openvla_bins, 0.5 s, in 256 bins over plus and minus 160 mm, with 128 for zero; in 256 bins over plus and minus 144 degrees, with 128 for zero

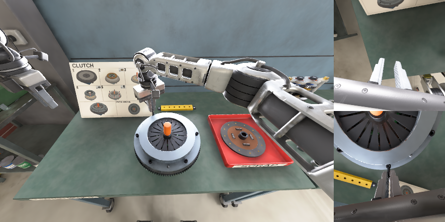R -67 -13 500, 0 71 71, -82 40 -41, 5. L -419 -27 396, 0 71 70, 94 24 -25, 24. Base. Head 0 45. Camera 494, 0 -71 -71

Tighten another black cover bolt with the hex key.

129 130 129 128 133 133 0 128 128 128 128 128 128 55 128 128 128 128 128
